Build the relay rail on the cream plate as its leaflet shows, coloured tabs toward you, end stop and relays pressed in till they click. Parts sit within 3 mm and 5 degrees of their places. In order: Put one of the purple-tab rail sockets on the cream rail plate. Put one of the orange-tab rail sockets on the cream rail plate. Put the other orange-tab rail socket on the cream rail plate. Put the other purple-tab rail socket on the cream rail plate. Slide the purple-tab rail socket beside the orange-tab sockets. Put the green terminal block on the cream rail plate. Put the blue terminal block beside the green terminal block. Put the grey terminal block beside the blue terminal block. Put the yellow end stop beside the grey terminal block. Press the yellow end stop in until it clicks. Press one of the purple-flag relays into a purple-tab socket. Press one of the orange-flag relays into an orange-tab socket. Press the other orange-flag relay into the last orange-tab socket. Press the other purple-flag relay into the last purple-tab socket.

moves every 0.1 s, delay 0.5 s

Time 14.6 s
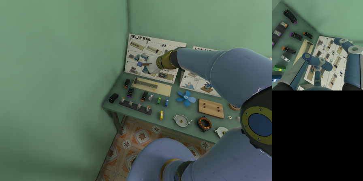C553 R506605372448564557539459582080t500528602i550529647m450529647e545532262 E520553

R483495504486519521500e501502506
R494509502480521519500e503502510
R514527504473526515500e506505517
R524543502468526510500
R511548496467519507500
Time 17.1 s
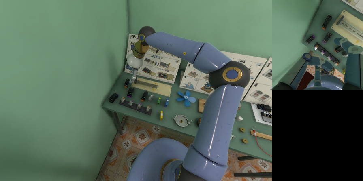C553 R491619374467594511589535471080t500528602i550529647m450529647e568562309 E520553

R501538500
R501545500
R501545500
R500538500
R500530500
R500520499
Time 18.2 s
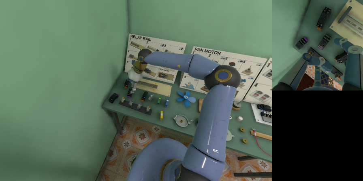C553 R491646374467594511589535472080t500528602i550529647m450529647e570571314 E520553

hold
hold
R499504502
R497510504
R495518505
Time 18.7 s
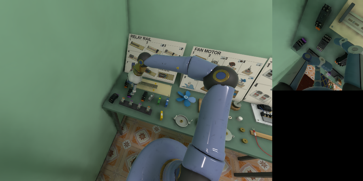C553 R491650374466594511589535472080t500528602i550529647m450529647e570572315 E520553

R493523505
R493522504
R493518502
R495513501
R497508501
hold
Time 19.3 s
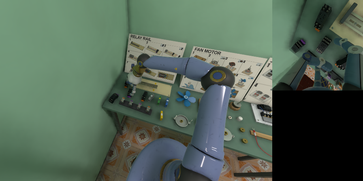C553 R490654375466594511589535472080t500528602i550529647m450529647e569575317 E520553

R500501500
hold
hold
hold
Ri491495500m509495500
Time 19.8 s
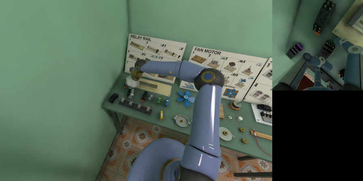C553 R487662377466594511589535472080t500528602i550529647m450529647e566579320 E520553

Ri484491500m516491500
Ri484491500m516491500
Ri487493500m514492500
Ri483493498m517493498
Ri483495498m517495498
Rm516497498
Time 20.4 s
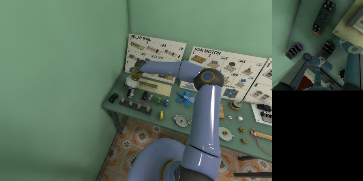C553 R487663377466594511589535472077t500528602i548528647m452528647e566579320 E520553

Ri484497498m516498498
hold
hold
hold
R500494499
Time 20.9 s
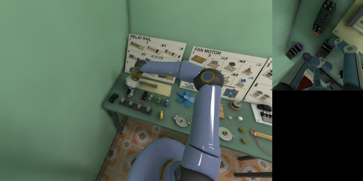C553 R487663377466594511589535472063t500528602i541519648m459519648e566579320 E520553

R500487499
R503475500
R510467502
R527468506500498500500
R544475510500497500500
R557486512499497500500
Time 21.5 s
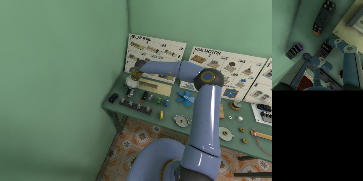C553 R487662377466594511589535472063t500528602i541519648m459519648e566579320 E520553

R562495512499496500500
R563500513500496500500
R562500513500497500500
R560500512500497500500
R556502511500497500500
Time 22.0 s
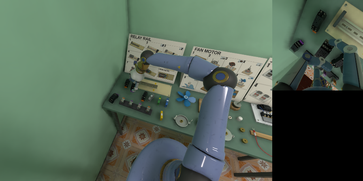C553 R497648379466594511590535474063t500528602i541519648m459519648e573574315 E520553

R546510509500497499500
R535518507500498499500
R520523504
R509523502
R502518500
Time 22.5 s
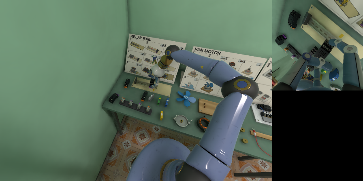C553 R530647385465593508591536479063t500528602i541519648m459519648e590579309 E520553

R500511500
hold
R499501500
hold
hold
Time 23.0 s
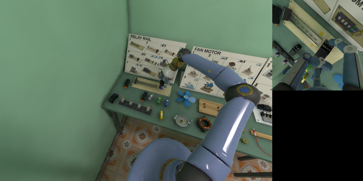C553 R546656388466594507592535482063t500528602i541519648m459519648e595587308 E520553

hold
R498505499501499500500
R496510499501499499500
R495509500
R494505501
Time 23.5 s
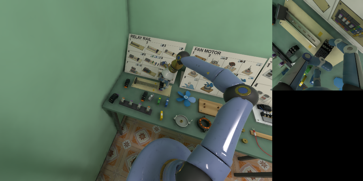C553 R546659388466594507592535482063t500528602i541519648m459519648e596588309 E520553

R494502502
R494501502
R494501500
R496501499
R496500499500505500500
R494501500500509500500
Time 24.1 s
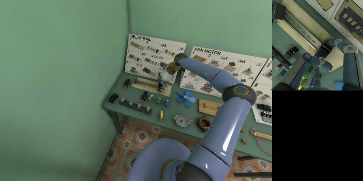C553 R544662388467594508592534483063t500528602i541519648m459519648e595589310 E520553

R492501501500510501500
R490501503501508501500
R490500504501505500500
R487500505
R478500508
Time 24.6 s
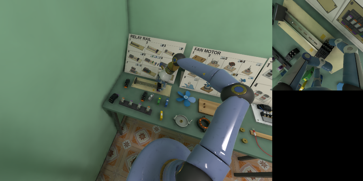C553 R542662388467594508592534481063t500528602i542519648m460520648e594588310 E520553

R469500511
R462500513
R460500514
R459500514
R460500513
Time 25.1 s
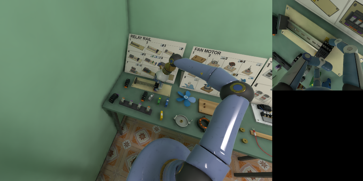C553 R537662390468594513589534470063t500528602i541519648m459520648e591586311 E520553

R465500511
R471500509
R479500507
R486500505
R491500504500500500500
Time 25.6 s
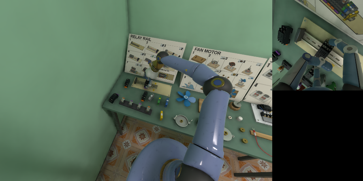C553 R518662397468594512589534470063t500528602i541519648m459519648e578589320 E520553

R493500502
R496500501
hold
hold
Ri514508500m486508500
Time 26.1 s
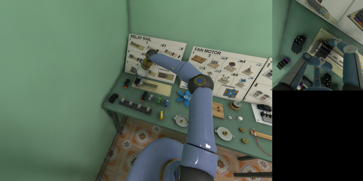C553 R504662401468594513589534470063t500528602i541519648m459519648e566592325 E520553

Ri518511499m482511499
Ri519510498m481510498
Ri507505498m490506498
Ri496500499m502501499
R500500500i493499500m507499500
Ri494499500m507498500
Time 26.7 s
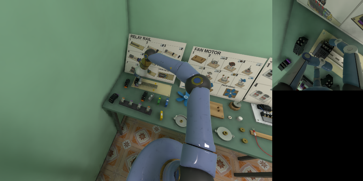C553 R502662402468594512589534470066t500528602i542521648m458521648e564592326 E520553

Rt500499497m505499500
hold
Rt500499497i499500500
hold
hold
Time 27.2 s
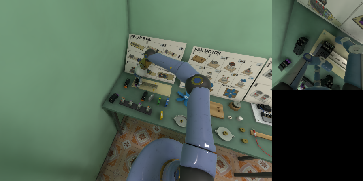C553 R502662402468594512589534470085t500528602i554529647m445530646e564593326 E520553

R500494500
R500487499
R501476497
R504469491500501500500t500500501
R510474476500502500500
R516485461499503500500t500501502
R520493452498504500500e535466470
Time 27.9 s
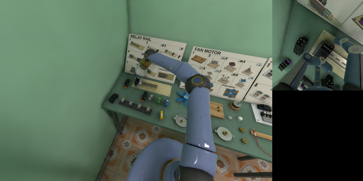C553 R502662402468594512589534470080t500527599i551529647m450529646e564592326 E520553

R520498451498505500500t500501502e532468468
R518500455498504500500t500500502
R516500460498503500500
R513501468498502500500
R510503475499502500500
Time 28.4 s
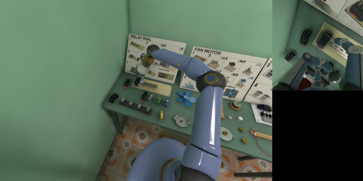C553 R506650393468594514588534468080t500528600i551529647m450529646e572581319 E520553

R506505485
R503506493
R501504498499500500500
Rt500500499
hold
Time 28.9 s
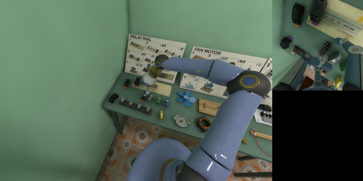C553 R514650371469594515586534461080t500528602i551529647m450529646e585568304 E520553

Rt500501500
Rt500500501
hold
hold
R498504501
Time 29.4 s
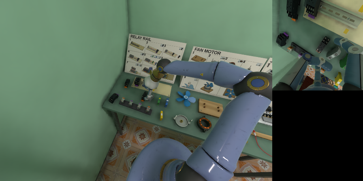C553 R516652366470594515585534460080t500528602i551529647m450529646e587566302 E520553

R497509502
R494515503
R493518503
R494517503
R495514502
R497510501
R498506501
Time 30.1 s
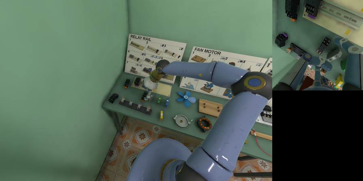C553 R515655367469594514585534460080t500528603i551529647m450529646e586567303 E520553

hold
R500501500t500500499
hold
hold
hold
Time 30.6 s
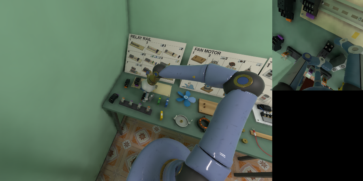C553 R512662368469594514585534460080t500528603i551529647m450529646e584571307 E520553

Ri483491500m516491500
Rt500500501
Ri485491500m515491500
Ri485492499m515493499
Ri483494498m516494499
Rm516497499
Ri484498498m516498498
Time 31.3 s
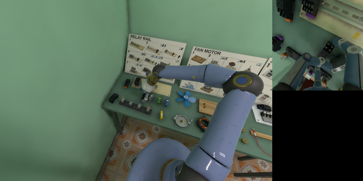C553 R512663368469594514585534460069t500528602i543525647m457525647e584571308 E520553

hold
hold
R500493500
R501485500500499500500
R505473502
